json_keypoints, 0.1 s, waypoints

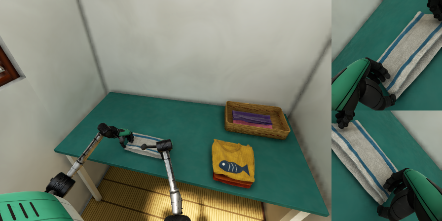R 702 -123 844, -2 -2 -100, 95 32 -3, 41, tips 15 19 124, 21 75 126, 4 75 126, -13 75 122, -28 77 109. L 714 117 846, -2 1 -100, -95 31 3, 38, tips 15 -20 124, 21 -73 126, 4 -73 125, -13 -74 122, -28 -76 110. Base. Camera 146 -350 1651, 74 26 -62, 31 -95 -4
{"right": {"points": [705.2, -121.1, 964.4, 673.6, -132.7, 845.3, 731.2, -113.4, 843.6], "thumb": [14.7, 18.9, 124.5], "index": [21.3, 74.7, 125.5], "middle": [3.9, 74.8, 125.5], "ring": [-12.6, 75.2, 121.7], "little": [-27.8, 77.3, 109.5]}, "left": {"points": [716.9, 116.3, 965.9, 686.3, 126.2, 846.7, 741.4, 108.3, 845.2], "thumb": [14.6, -20.4, 124.1], "index": [21.0, -73.2, 125.7], "middle": [3.8, -73.4, 125.2], "ring": [-12.9, -73.8, 121.6], "little": [-27.7, -75.7, 109.5]}, "base": [0.0, 0.0, 0.000]}

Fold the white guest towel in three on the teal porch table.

{"right": {"points": [704.5, -122.1, 966.3, 665.2, -135.5, 848.3, 732.0, -113.1, 844.6], "thumb": [14.7, 11.9, 124.5], "index": [21.3, 81.7, 125.5], "middle": [3.9, 81.8, 125.5], "ring": [-12.6, 82.2, 121.7], "little": [-27.8, 84.3, 109.4]}, "left": {"points": [715.2, 115.8, 967.8, 677.2, 128.3, 849.7, 741.7, 107.4, 846.2], "thumb": [14.6, -13.3, 124.1], "index": [21.0, -80.2, 125.7], "middle": [3.8, -80.4, 125.2], "ring": [-12.9, -80.8, 121.6], "little": [-27.7, -82.7, 109.5]}, "base": [0.1, 0.1, 0.000]}
